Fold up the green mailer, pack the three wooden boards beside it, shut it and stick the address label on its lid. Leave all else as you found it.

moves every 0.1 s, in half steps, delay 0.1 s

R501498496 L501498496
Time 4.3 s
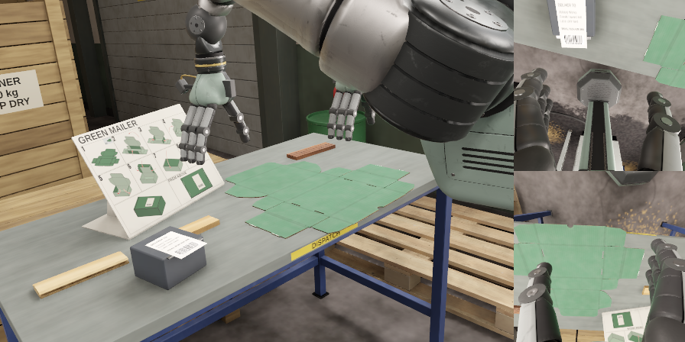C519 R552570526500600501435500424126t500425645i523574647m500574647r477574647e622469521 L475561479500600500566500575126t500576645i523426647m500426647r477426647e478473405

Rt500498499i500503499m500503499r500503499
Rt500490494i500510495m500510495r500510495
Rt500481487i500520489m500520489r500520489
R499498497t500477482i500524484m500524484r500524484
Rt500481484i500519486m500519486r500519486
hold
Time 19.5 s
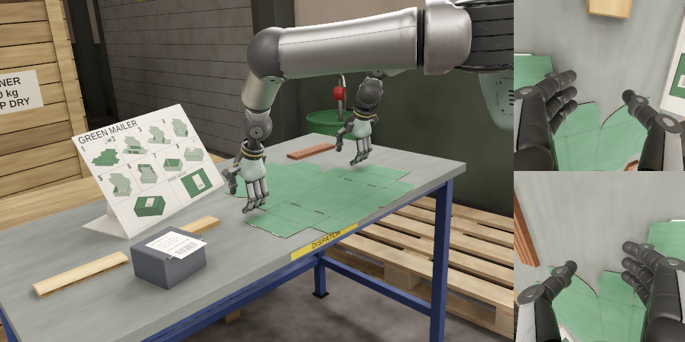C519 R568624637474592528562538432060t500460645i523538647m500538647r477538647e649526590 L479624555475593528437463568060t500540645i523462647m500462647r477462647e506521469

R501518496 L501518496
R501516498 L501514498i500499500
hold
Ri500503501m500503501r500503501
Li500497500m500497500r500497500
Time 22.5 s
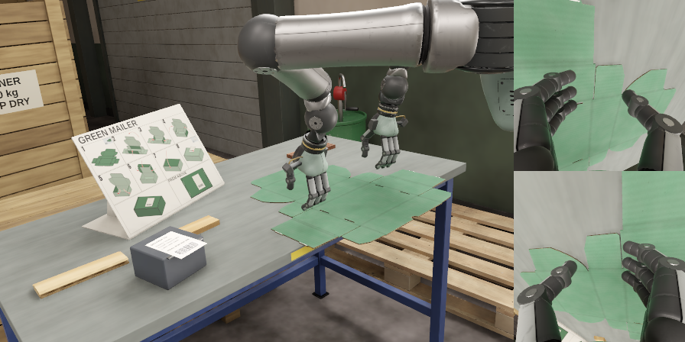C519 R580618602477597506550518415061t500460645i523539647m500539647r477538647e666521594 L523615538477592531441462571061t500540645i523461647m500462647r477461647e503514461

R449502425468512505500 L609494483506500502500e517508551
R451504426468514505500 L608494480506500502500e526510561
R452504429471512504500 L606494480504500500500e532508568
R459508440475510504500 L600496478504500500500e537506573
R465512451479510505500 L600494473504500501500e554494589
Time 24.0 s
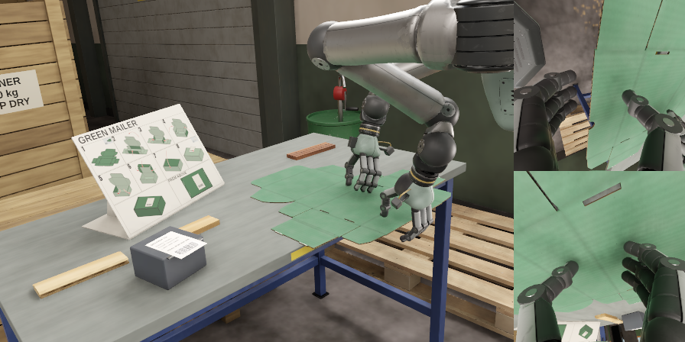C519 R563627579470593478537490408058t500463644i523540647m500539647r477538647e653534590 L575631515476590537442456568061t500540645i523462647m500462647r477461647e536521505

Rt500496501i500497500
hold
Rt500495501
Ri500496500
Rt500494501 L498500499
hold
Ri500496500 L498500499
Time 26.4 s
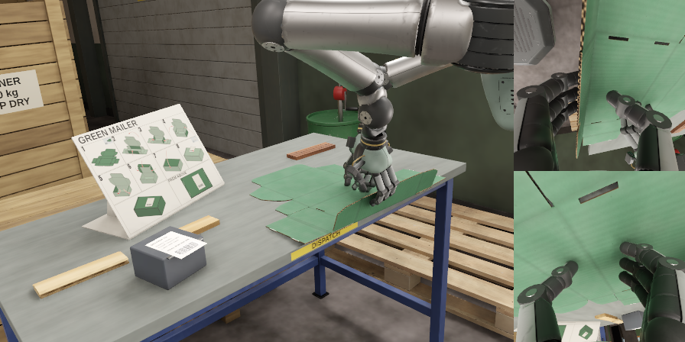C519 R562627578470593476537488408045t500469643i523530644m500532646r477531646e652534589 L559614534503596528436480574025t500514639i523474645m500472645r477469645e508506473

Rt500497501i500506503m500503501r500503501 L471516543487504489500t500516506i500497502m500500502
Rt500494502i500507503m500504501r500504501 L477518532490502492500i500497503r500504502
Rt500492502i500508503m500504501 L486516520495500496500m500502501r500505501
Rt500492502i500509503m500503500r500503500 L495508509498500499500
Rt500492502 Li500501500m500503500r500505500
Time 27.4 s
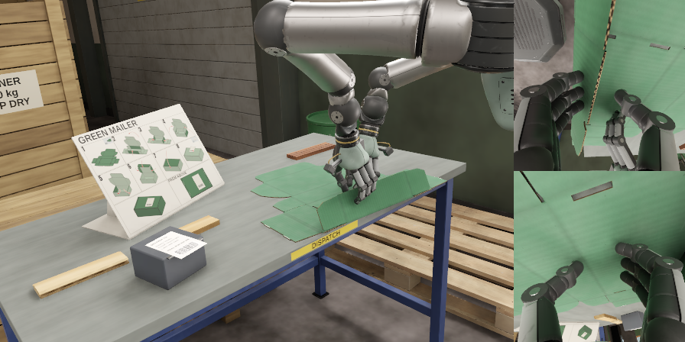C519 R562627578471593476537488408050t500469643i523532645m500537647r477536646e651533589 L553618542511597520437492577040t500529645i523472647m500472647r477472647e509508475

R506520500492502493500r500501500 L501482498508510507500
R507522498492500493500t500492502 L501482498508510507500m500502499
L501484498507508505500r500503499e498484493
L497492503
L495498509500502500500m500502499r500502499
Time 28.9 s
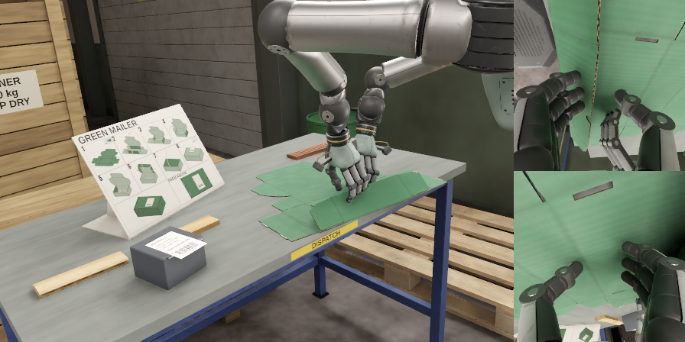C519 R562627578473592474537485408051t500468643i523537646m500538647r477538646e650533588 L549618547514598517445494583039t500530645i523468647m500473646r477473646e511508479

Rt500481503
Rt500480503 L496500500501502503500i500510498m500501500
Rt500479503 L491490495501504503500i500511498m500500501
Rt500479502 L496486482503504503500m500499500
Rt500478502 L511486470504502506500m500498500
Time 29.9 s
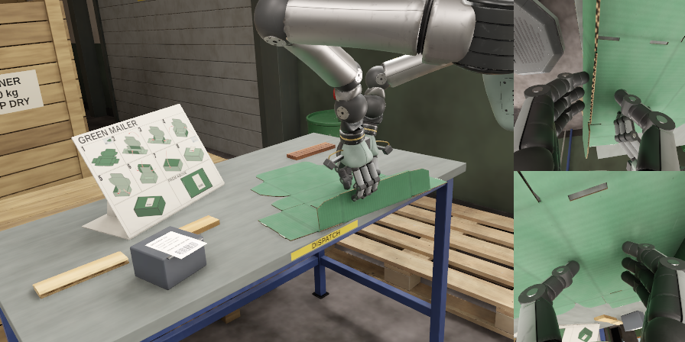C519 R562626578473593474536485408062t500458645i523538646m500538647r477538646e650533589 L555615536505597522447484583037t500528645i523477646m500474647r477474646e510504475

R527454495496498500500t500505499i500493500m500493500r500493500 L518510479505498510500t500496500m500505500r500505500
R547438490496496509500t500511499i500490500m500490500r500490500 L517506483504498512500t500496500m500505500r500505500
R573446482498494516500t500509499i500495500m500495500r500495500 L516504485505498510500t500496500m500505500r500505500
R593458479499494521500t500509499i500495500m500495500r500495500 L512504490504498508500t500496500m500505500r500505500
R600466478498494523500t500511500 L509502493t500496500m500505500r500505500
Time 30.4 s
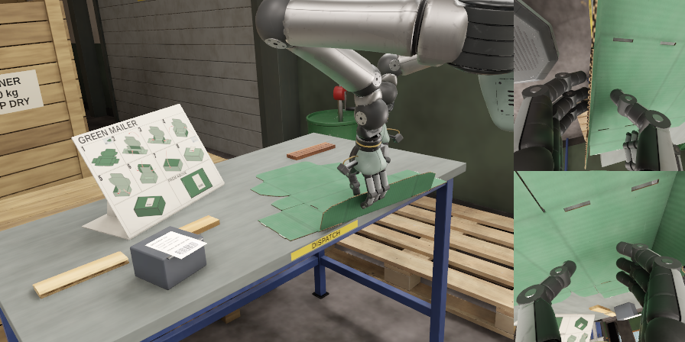C519 R574615576467590471540486410051t500461645i523530646m500530647r477530646e674529594 L558618532495596526448475582024t500523645i523474646m500481647r477481646e512505479

R600470478497492525500t500503500i500498500 L508502496t500496500m500505500r500505500
R599472480497492525500t500509498i500494499m500494499r500494499e640488480 L506502496t500496500m500505500r500505500
R601472476497492525500t500502500i500500501m500499500r500500501 L504502495t500496500m500505500r500505500
R597472474498492523500t500503500i500499500r500499500 L503500497t500496500m500505500r500505500
R591480468499494521500i500502500m500503500r500502500 Lt500496500m500505500r500505500
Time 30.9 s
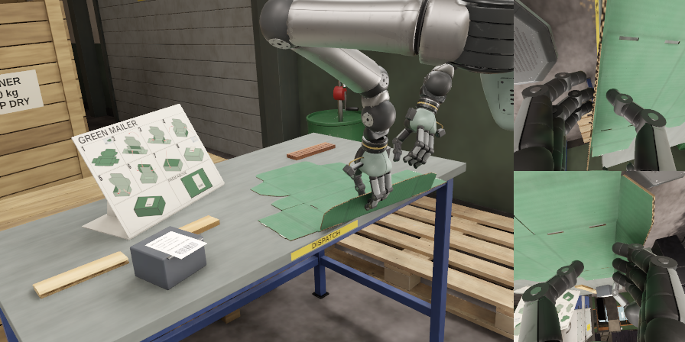C519 R602607570449580468549496413037t500470644i523526646m500525646r477526647e713526586 L560618531494596526448475582011t500517644i523474646m500488647r477488647e512506480

R572490456498496516500m500502500 L501500498t500496500m500505500r500505500
R550498452498496510500 Lt500496501m500506500r500506500
R526504459 Lt500496500
R511504472 Lt500496500
R504502484 Lt500497499i500502500m500503499r500503499
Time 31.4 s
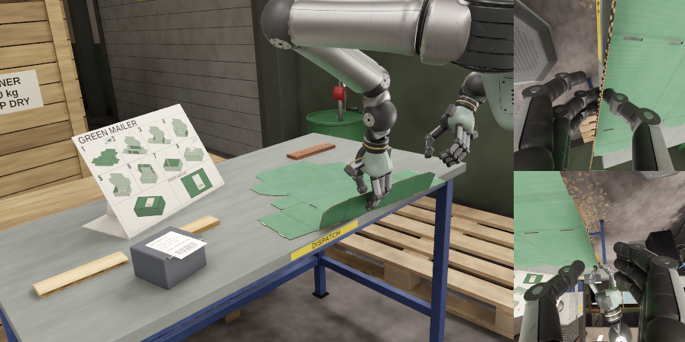C519 R617605559442574466552500414038t500471645i523527646m500527646r477527646e728524578 L560618531494596526448475582001t500513645i523474646m500494647r477493647e513506480

Lt500489495i500506499m500507497r500507497
R501500498 Lt500482491i500510498m500511495r500511495
Lt500481490i500509498m500512494r500512494
Lt500481490i500507498m500513494r500514494
Lm500514494
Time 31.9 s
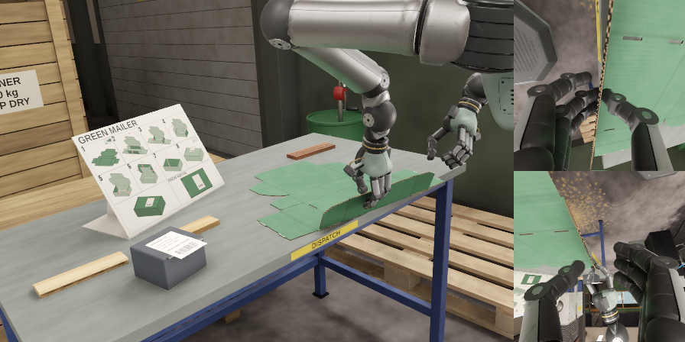C519 R617605559442574465552500414038t500471645i523527646m500527646r477527646e728524578 L560618532494596526448475582000t500510644i523484645m500495647r477494647e513506481

R498498495 L500500496t500482491m500515493
hold
hold
L501498496
hold
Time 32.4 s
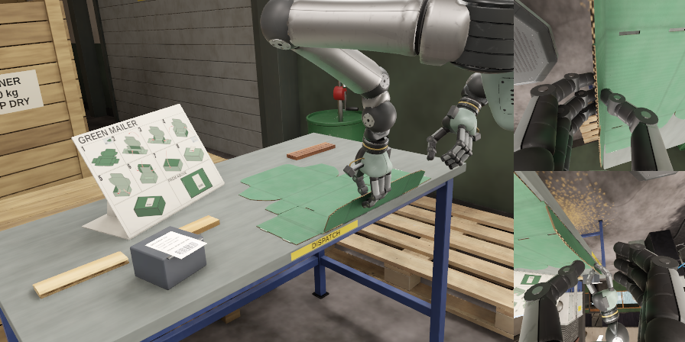C519 R617605558442574465552500414038t500471645i523527646m500527646r477527646e728524578 L560619531494596526448475582000t500509644i523486644m500494647r477496647e513506481

hold
L507498494
L514498490
L522498487
L527498485
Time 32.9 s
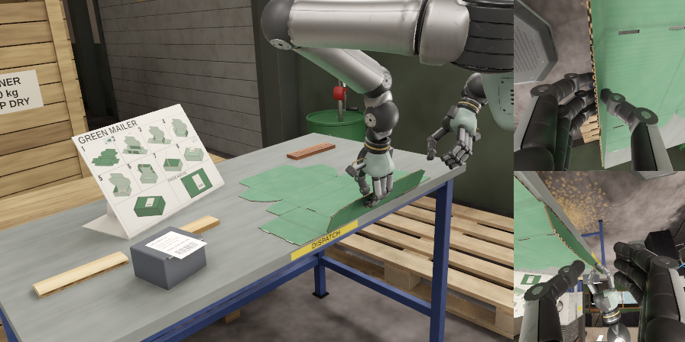C519 R617605558443574465552500414038t500471645i523527646m500527646r477527646e728524578 L563618530494596526448475582000t500509644i523486644m500494647r477496647e514506482

L530500483
L530500483t500484492m500517492r500510495
L525498486
L517498489
L511498493
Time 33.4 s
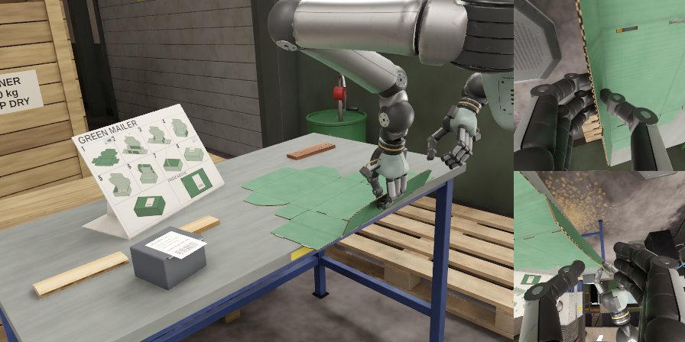C519 R617605558442574465552500414038t500471645i523527646m500527646r477527646e728524578 L570618527494596526448475582000t500508644i523486644m500494647r477497647e517507486

hold
hold
hold
R505506508500486500500
R512514519500474500500
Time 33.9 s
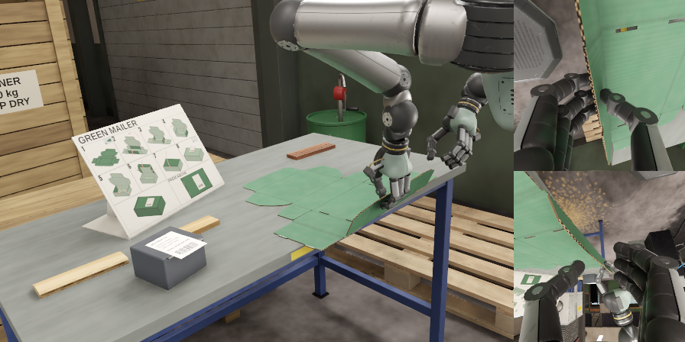C519 R617606559444574463555500417038t500471645i523527646m500527646r477527646e727524579 L571618526494596526448475582000t500508644i523486644m500494647r477497647e517507487

R520524514500472500500 L499500497
R528534500502472501500
R523548483502482501500
R515556471
R505552476
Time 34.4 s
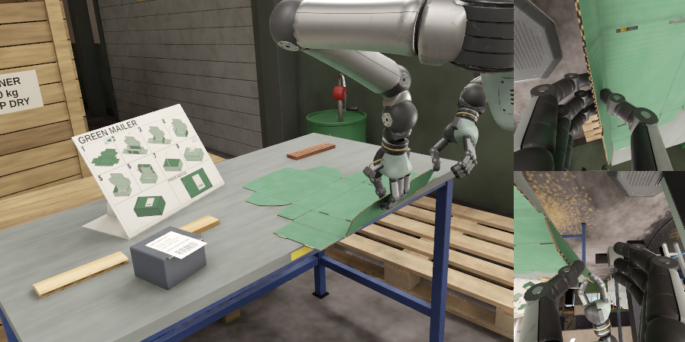C519 R623617558452574453570501429038t500471645i523527646m500527646r477527646e723528581 L571619526494596526448475582000t500508644i523486644m500494647r477497647e517507487

R495542490e479516509 Lm500518491
R486522503e476508512
R479506516503502499500
R471496526510504495500
R464488529518506492500
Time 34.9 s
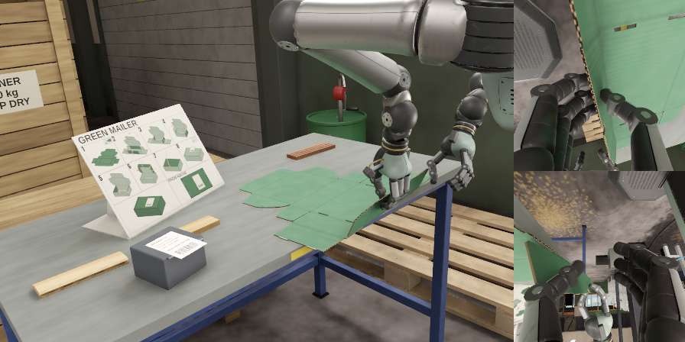C519 R619623561452576456569502428038t500471645i523527646m500527646r477527646e718530583 L571619526494596526448475582000t500509644i523486644m500494647r477498646e517507487

R455482524527508491500
R451482518532510489500
R447486504537510488500t500499501 Li500503499r500506497
R443488493543512488500
R446492480545510489500 Li500506498m500519490r500503498
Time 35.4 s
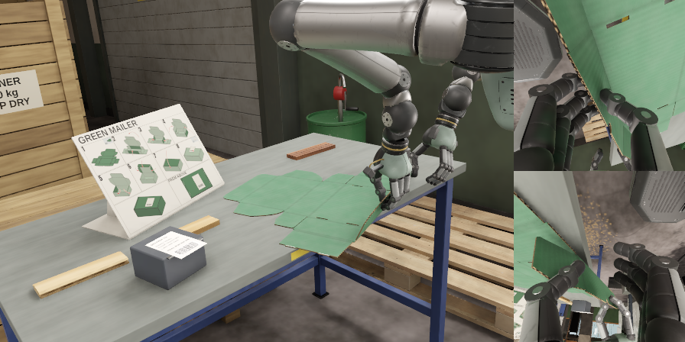C519 R604620565459591491562520424038t500471645i523527646m500527646r477527646e704531589 L570619526494596526447475581000t500509644i523482645m500494648r477501645e517507487

R451496471544508491500e379510525
R461498468537506492500 Li500509497r500501499e503496503
R470498472525504496500t500501500i500499500m500499500r500499500 Lr500499500
R479498475513502499500t500502499i500500501
R486500475t500506499i500498500m500497500r500497500 Lt500483492m500518491r500505498
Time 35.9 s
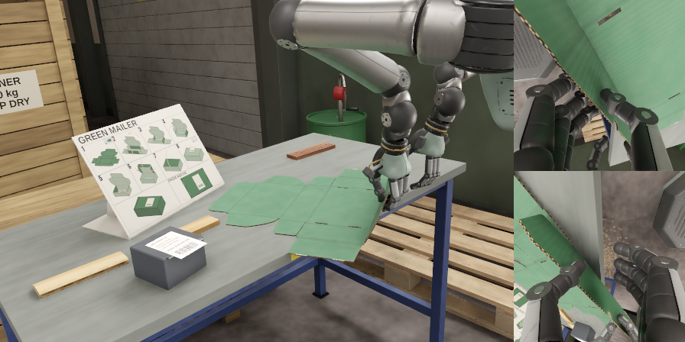C519 R596620559463592514560535428035t500474645i523527646m500527646r477526646e680533593 L570619526494596526447475581000t500510644i523480645m500494648r477502644e517507487

R487500478t500512497i500494499m500493499r500494499
R489502479t500512496i500492498m500492498r500493498
R492504480t500515495i500490498m500490498r500490498
R496502483i500492498m500492498r500492498
R497502486t500509497i500493499m500493499r500493499
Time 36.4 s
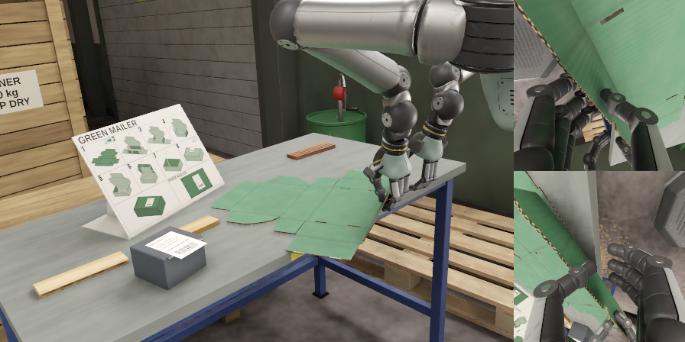C519 R593620555463592514560535429007t500491639i523517644m500516644r477516644e673535593 L570619526494596526447475581000t500510644i523481645m500494648r477503644e517507487

R498502489t500505499i500495499m500495499r500495499
R500502489t500505499i500495499m500495499r500495499
R500500489t500503500i500496500m500496500r500496500
R501500492t500504500i500496500m500496500r500496500
R500500494t500503500i500497500
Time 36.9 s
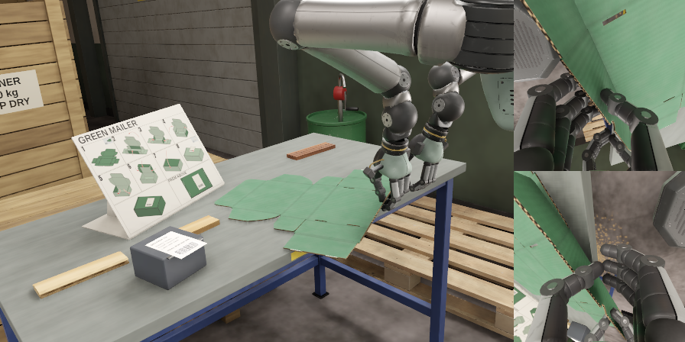C519 R593621552463592514560535429000t500497639i523510644m500511644r477509644e670536592 L571619526494596526447475581000t500510644i523482645m500494648r477503644e517507487

Rt500498502i500500501m500498500r500500501
Rt500493504i500503502m500500501r500503502
Rt500492504i500504502m500501501r500504502
Rt500496502i500501501m500499500r500501501
Rt500506498i500496499m500494498r500496499
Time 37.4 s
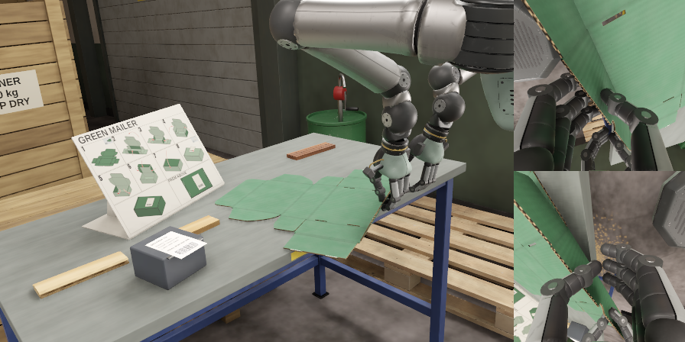C519 R593621552463592514560535429001t500493642i523511646m500512646r477511645e670536592 L570619526494596526447475581000t500510644i523482645m500494648r477503644e517507487

Rt500513494i500491497m500491497r500491497
Rt500513494m500491497
Rt500508497m500493498
R501492498t500504498i500501500m500494498r500500501
R501478498498500499500t500492501i500509502m500502499r500509502
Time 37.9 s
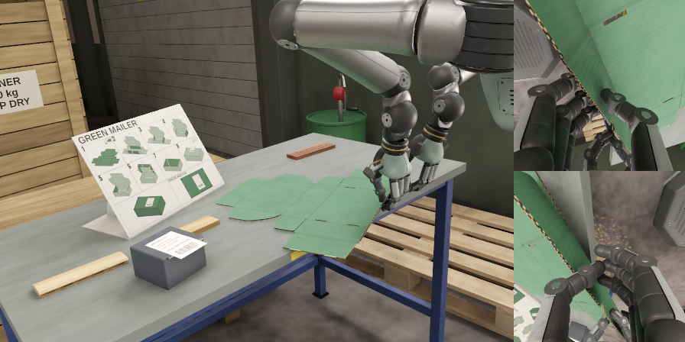C519 R593620552463592514560535429000t500499641i523503643m500511646r477503643e670535592 L571619526494596526448475581000t500510644i523482645m500494648r477503644e517507487

R501462498496502500500t500478504i500519504m500512501r500519504
R499446502491504501500t500475504i500520503m500515501r500521503
R494450511489506500500t500475504
R482470525487508501500t500481502 Lt500484492i500509496
R479502526486508503500t500493501
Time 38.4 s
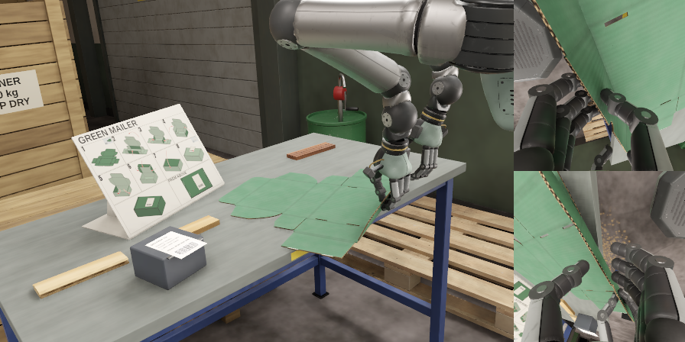C519 R591610555463592508557529423036t500472645i523525647m500525647r477525647e674529594 L571618526494596526448475581000t500510644i523483644m500494647r477502644e517507487

R484532520489504502500t500500499
R492546510496502500500t500503500
R499546504e501522496
R503540499e499516497 L503496497500500500500t500485493i500508497r500509495
R508526495 L506494496i500508497r500512492
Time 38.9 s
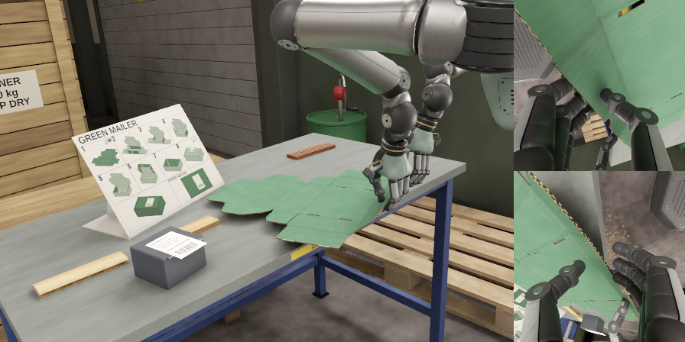C519 R589619558462593503555525420036t500472645i523526647m500526647r477526647e677534593 L571619526494596527447474581000t500509644i523482644m500494648r477501645e517507487

R518508485 L501496496500496500500m500518490r500508495
R531502480 L501498496500494500500
R536500477 L503498497500492500500
R535498475500500500500 L503498497499492502500
R535498475 L501500496499492502500
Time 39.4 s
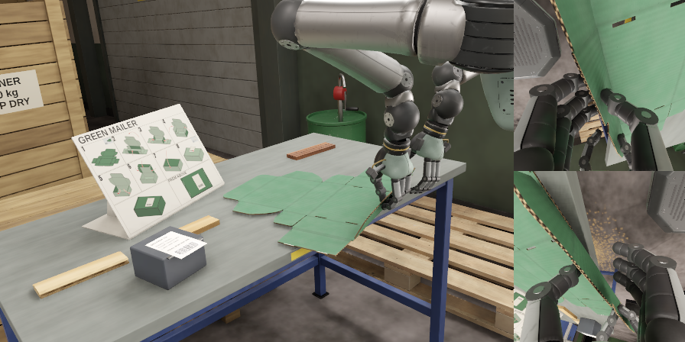C519 R596621553462592504555526421037t500471645i523526647m500526647r477526647e682536592 L571618526492596526443474578000t500510644i523487643m500495647r477499645e518507489

R535500475 L501500498500490500500i500502499r500511494
R531500475t500502499 L499498497500490500500
R525500478 L499498497i500498501m500516491r500514493
R516500485t500504499 L499498497500496500500
R510500491
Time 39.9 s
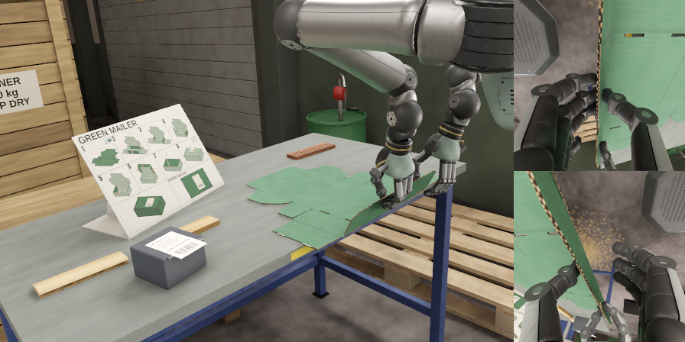C519 R603621547462592504555526421039t500469645i523526647m500526647r477526647e685537592 L571618526491596526439474575000t500511645i523488643m500496647r477496646e519507490

Rt500505499 Li500499501m500515493r500517492
Rt500506499
hold
Rt500507499 Lt500491497m500508496r500510496
Rt500507498 Lt500499500m500501500r500501500
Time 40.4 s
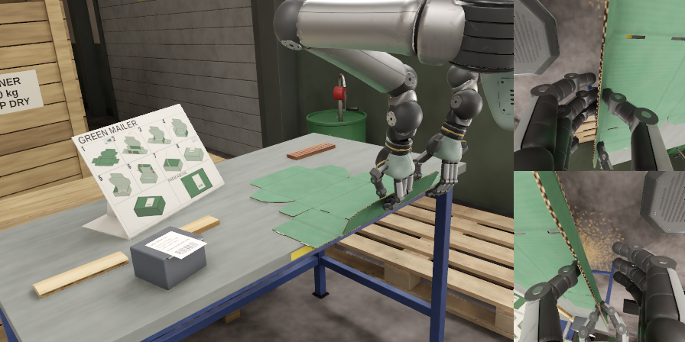C519 R604621547462592504555526421038t500471645i523526647m500526647r477526647e686537592 L571618525491596526439474575000t500511645i523486644m500496647r477495646e519507490

Lt500500499m500499500r500499500
Lt500500499i500499499
Lt500500499i500498500m500499499r500500499
L501500498500498500500t500501500m500499499
Rt500501500 Lt500504500i500495501m500496499r500497499
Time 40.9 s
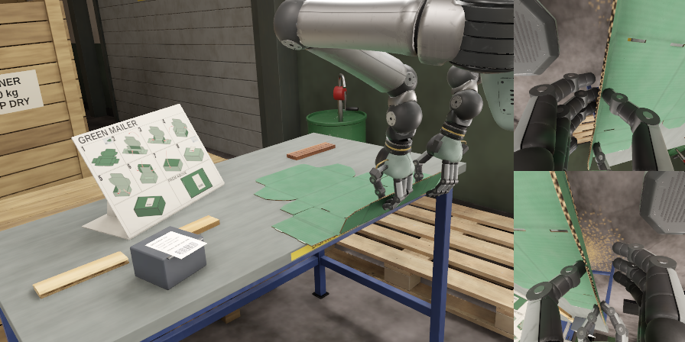C519 R604621547462593504555526421033t500475644i523526647m500526647r477526647e686537592 L571618526491596526438474574002t500513645i523485643m500493647r477492647e519507490

Lt500509499i500489502m500489499r500489499
Rt500500501 Lt500509499i500488502m500487499r500485499
Rt500498501 L501498496t500506500i500491502m500490500r500490500
Rt500497501
Li500499501r500500501
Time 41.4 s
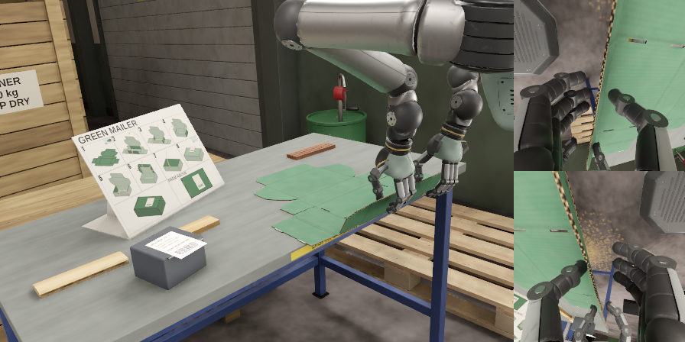C519 R604621547462593504555526420034t500474645i523526647m500526647r477526647e686537592 L571618525490596526438474574023t500521645i523473646m500481646r477479646e519507490

L501488498t500505500i500495500m500494500r500496500
L501468498t500508500i500492500m500491500r500492500
R500488500t500497500i500502500m500502500r500502500 L499452502499494497500t500510500i500491500m500491500r500491500
R504470501 L496446511498482493500t500507500i500495500
R511452506497500501500t500498500i500501500m500501500r500501500 L492452522500466487500i500498500m500497500
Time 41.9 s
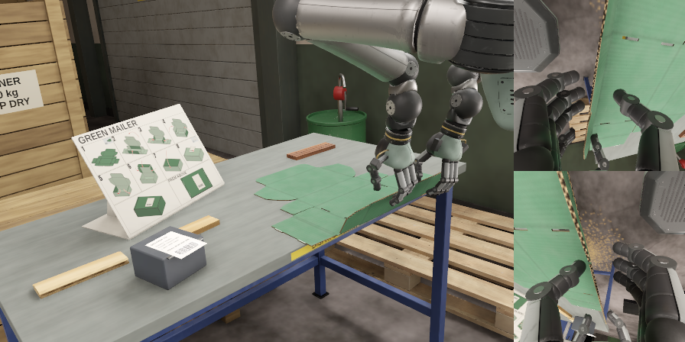C519 R604618548462592504555526420038t500471645i523527647m500528647r477528647e686535592 L571609527491597525432476570041t500530645i523464646m500471646r477471646e518501488

R519442511490496503500 L488472532499450480500i500501500e483492477
R531448520480494508500 L485486539499440474500i500502500m500499500e483502477
R543472529470490512500 L487490540501438475500i500503500e482512478
R549492533462488516500 L487488540500440477500i500503500e484516481
R552496537457486518500 L485488539501440475500i500503500e485518482
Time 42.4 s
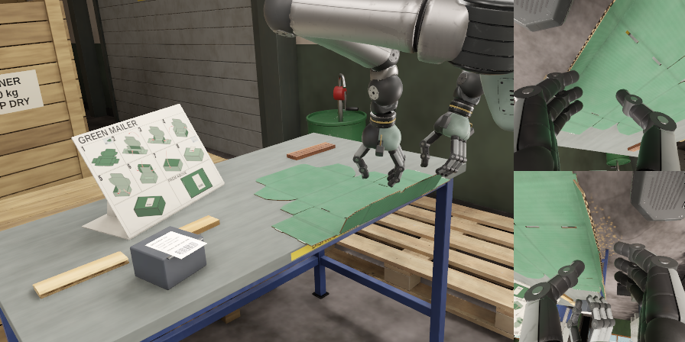C519 R613608554455588482558513420039t500471645i523527647m500528647r477528647e714527586 L567604537500598522403495525044t500532645i523466646m500470647r477470646e514501482

R551498536459486519500 L480494542500442477500i500503500
R539498527468490516500 L472510545501454481500
R525500518479494509500 L465528549500470487500
R512500507490496505500 L458550548500486494500
L463566542
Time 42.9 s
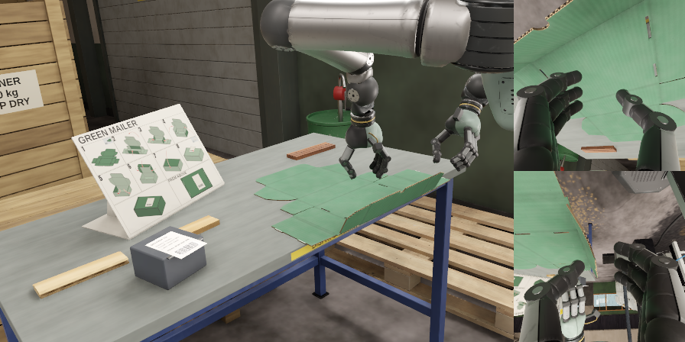C519 R622608560448574457564501424039t500471645i523527647m500528647r477528647e728524578 L559610551507597523401510488044t500532645i523469646m500470647r477470646e512509481

L475572527e508542518
L487570512e510540514
L495558502e507538509
L499544497e506530507
L499530497
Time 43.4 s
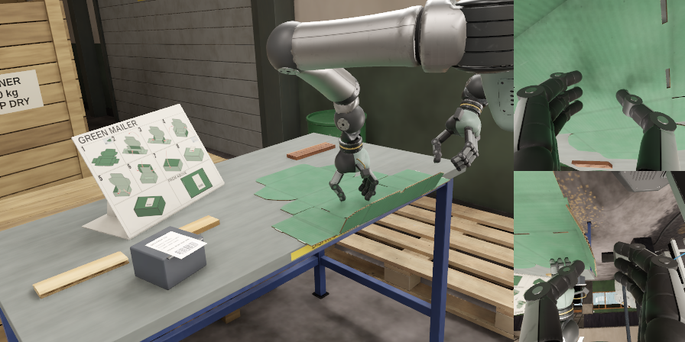C519 R622608560448574457564501424039t500471645i523527647m500528647r477528647e728524578 L556627555507597523401510488044t500532645i523469646m500470647r477470646e515520484

L501520498
Lt500502501
hold
hold
Lt500503502i500500501
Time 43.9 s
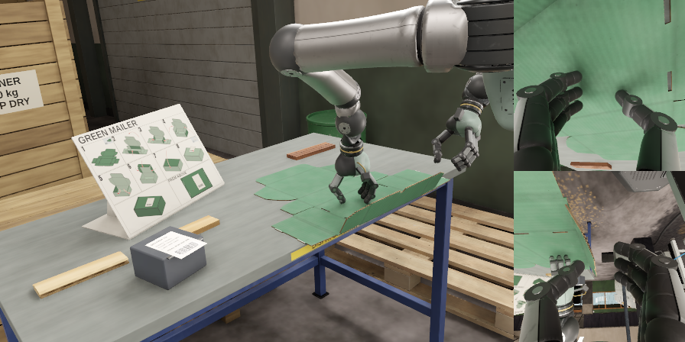C519 R623608560448574457565501424039t500471645i523527647m500528647r477528647e728524578 L555627555505597523401508488043t500531644i523469646m500470647r477470646e515520485

hold
Lt500504502
R499498502 Lt500504502
Li500500501
hold
Lt500504502
Lt500505502
R499498497 Lt500505503
R506504483498504499500
R516514468499510497500
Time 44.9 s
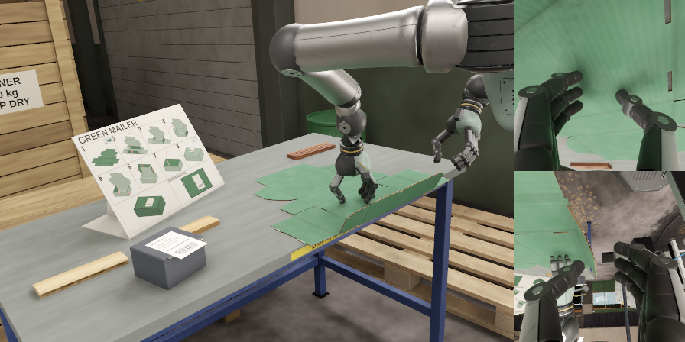C519 R623608560448574457564501423039t500471645i523527647m500528647r477528647e728524578 L556627555505597523401508488043t500531645i523470647m500470647r477470646e515520485

R523534455499510497500 L501520496t500506502
R521554450500506500500
R510560461 Li500499500
R497554480 Lt500506502
R487532501
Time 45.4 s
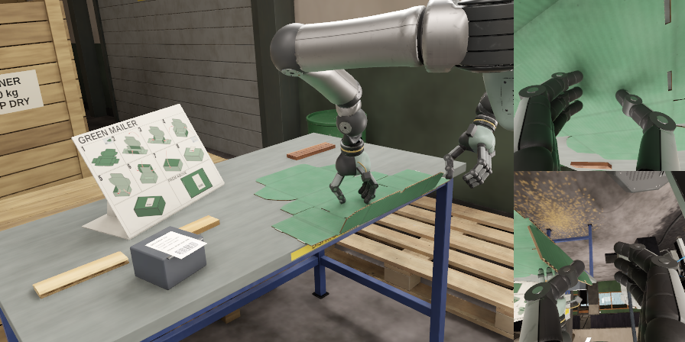C519 R627620549446574460560500420039t500471645i523527647m500528647r477528647e729528577 L556627555505597523401508488044t500531645i523470647m500470647r477470646e516520485

R483512517
R476498530508504495500e479496516 Lt500507502i500498500
R468490535517506489500
R458484533524508488500
R452484527531510486500
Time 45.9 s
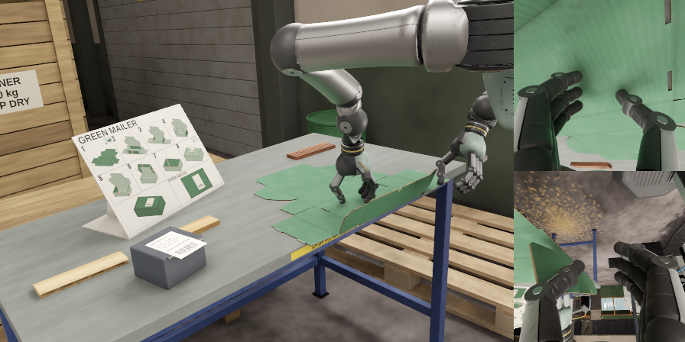C519 R621622556449580468557504418039t500471645i523527647m500528647r477528647e722529581 L556627555505597523401508488044t500531645i523469647m500470647r477470646e516520486

R448484515538512484500
R445488505540512483500
R443492492544512485500 Lt500508501
R443496481546510485500
R453500476538506489500t500499500
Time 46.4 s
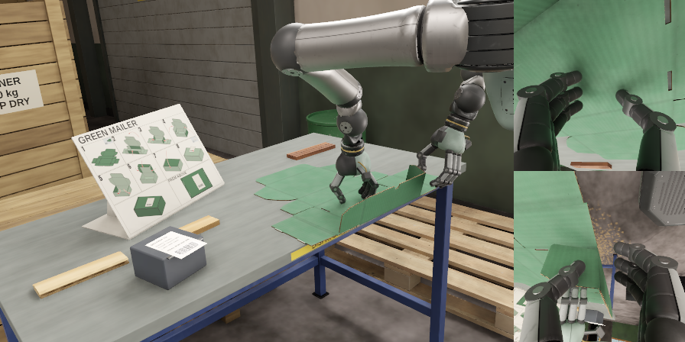C519 R607619558460591505550526418038t500472645i523527647m500528647r477528647e694534591 L556627555505597523401508488044t500532645i523469646m500470647r477470646e516520486

R465500478526504493500t500501500i500499500m500498500r500498500 Lt500507502i500499501
R476502478517502496500
R482502480t500506499i500496499m500496499r500496499
R485502482t500512496i500494498m500494498r500494498
R485502482t500516495i500492498m500492498r500492498
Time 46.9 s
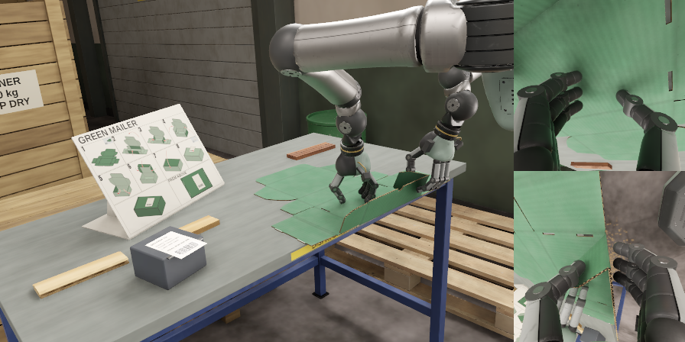C519 R599619553464591521549538422030t500476644i523524646m500524646r477524646e671537592 L556627555505597523401508488044t500532644i523469647m500470647r477470646e516520485

R487502482t500514495i500493498m500493498r500493498
R491502484t500505499i500498500m500497500r500495499e475498499
R494502487t500505500i500496500m500494499r500492499e478492500 Lt500508503
R495502490t500499502i500498501m500498500r500495500e480490501
R496502492m500498501e485494499
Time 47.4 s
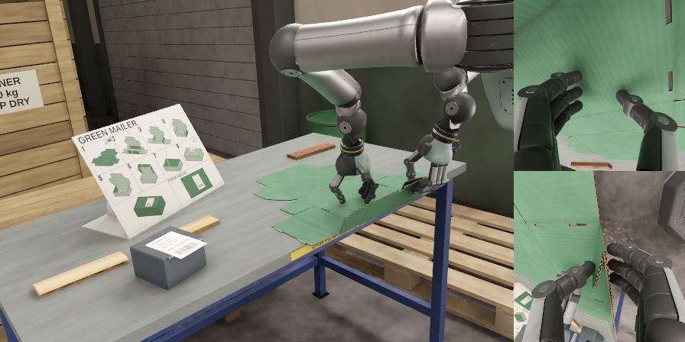C519 R597620549464591521550538422012t500486641i523518645m500517645r477517645e664536591 L556627555505597523401508488044t500532645i523469647m500470647r477470646e516520485

R496502492t500501501i500498501m500498501r500497500e490502498
R498502493i500497500e492502499 Lt500508502
R500502496t500504500m500497500r500497500
R499500497i500497499r500497499
Rt500504499m500497499r500496499
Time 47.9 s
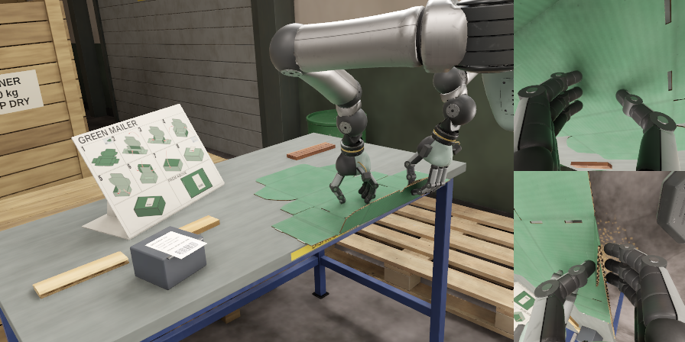C519 R597621548464591521550538422009t500487643i523514645m500514646r477514645e662536591 L556627555505597523401508488044t500532645i523469647m500470647r477470646e516520486

Ri500497499
Ri500498500r500496499
Rt500505498i500497500m500497499r500495499
Rt500507498i500497500m500496499r500494499
Rt500509496i500496499m500495498r500493498
R500502500t500511495i500496498m500494498r500492497 Lt500507501
Rt500513494i500495498m500493498r500491497
Rt500513494i500495498
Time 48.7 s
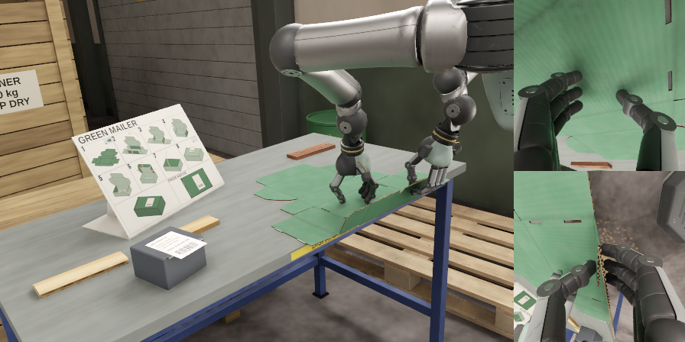C519 R597621548464591521550538422005t500489643i523510645m500511645r477513646e662536591 L556627555505597523401508488044t500532645i523470647m500470647r477470646e516520485

Rt500514494i500494498m500492497r500489496
Li500499500
R499500502t500509497i500496499m500495499r500493498
R499500508t500501500i500499500m500499500r500499500
R500498517t500500499i500500499m500501500r500501500
R507496526t500499500i500501500
R518496532498500499500t500501499i500499499m500499499r500499499 Lt500507502
